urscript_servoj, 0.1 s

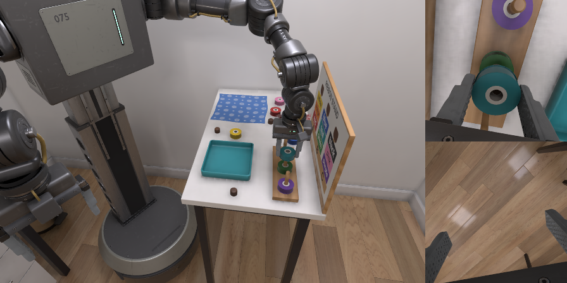R joints 111 44 -114 113 -76 10 157, 484 -315 1048, 0 0 -100, 0 100 0, 110. L joints 87 27 -115 67 -65 7 -106, 610 302 879, 0 0 -100, -85 -53 0, 49. Torso joints 807. Base. Camera 878 -301 1451, -55 54 -63, 73 68 -6
servoj([1.9310, 0.7665, -1.9864, 1.9745, -1.3237, 0.1740, 2.7468]) # right
rq_move(0) # right
servoj([1.5119, 0.4656, -2.0005, 1.1666, -1.1272, 0.1261, -1.8438]) # left
rq_move(141) # left
set_torso([0.807])
set_base([0.000, 0.000, 0.0000])

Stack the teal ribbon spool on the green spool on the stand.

servoj([1.5006, 0.4608, -2.0031, 1.1543, -1.1173, 0.1245, -1.8489]) # left
rq_move(149) # left
set_base([0.000, 0.000, 0.0002])
